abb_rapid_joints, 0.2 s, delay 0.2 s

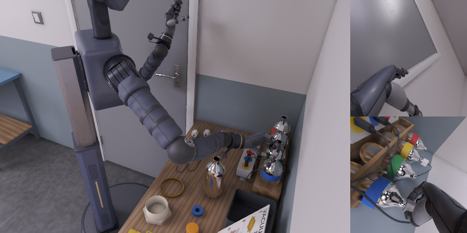R joints 29 62 -61 94 -34 -58 31, 584 -501 230, 42 -89 -20, 91 42 3, 26, tips 7 28 123, 14 69 125, 2 70 126, -13 60 121, -28 63 109. L joints 30 12 -40 133 -86 -56 142, 446 113 694, 68 -35 64, -1 -89 -46, 96, tips 15 12 123, 21 -106 124, 4 -106 125, -13 -107 122, -28 -104 102. Torso joints 796. Base. Camera -113 -1081 987, 33 75 -57, 92 -40 0
T_ROB_R: MoveAbsJ [29.3,61.8,-60.6,94.0,-33.8,-57.7,31.5], vmax, fine, tool0;
T_ROB_R: g_MoveTo 26.3;
T_ROB_R: Set_thumb [6.9,28.1,122.8];
T_ROB_R: Set_index [14.4,68.9,125.3];
T_ROB_R: Set_middle [2.2,70.0,125.9];
T_ROB_R: Set_ring [-13.4,60.3,121.3];
T_ROB_R: Set_little [-27.8,62.6,109.3];
T_ROB_L: MoveAbsJ [30.1,12.4,-40.4,132.9,-86.0,-55.7,141.7], vmax, fine, tool0;
T_ROB_L: g_MoveTo 96.0;
T_ROB_L: Set_thumb [15.0,12.0,123.1];
T_ROB_L: Set_index [21.1,-105.6,124.2];
T_ROB_L: Set_middle [4.0,-106.2,125.3];
T_ROB_L: Set_ring [-12.6,-106.9,121.5];
T_ROB_L: Set_little [-28.1,-104.4,102.2];
Set_torso [796.2];
Set_base [0.0,0.0,0.0];

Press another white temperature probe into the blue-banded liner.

T_ROB_R: MoveAbsJ [29.4,62.0,-60.9,94.0,-31.4,-57.0,30.3], vmax, fine, tool0;
T_ROB_R: g_MoveTo 12.3;
T_ROB_R: Set_thumb [9.9,41.2,119.8];
T_ROB_R: Set_index [16.8,61.0,124.4];
T_ROB_R: Set_middle [3.2,65.1,124.9];
T_ROB_R: Set_ring [-12.2,60.0,121.4];
T_ROB_R: Set_little [-27.7,62.5,109.3];
T_ROB_L: MoveAbsJ [30.6,11.9,-40.5,132.2,-85.9,-55.7,141.5], vmax, fine, tool0;
Set_torso [795.1];
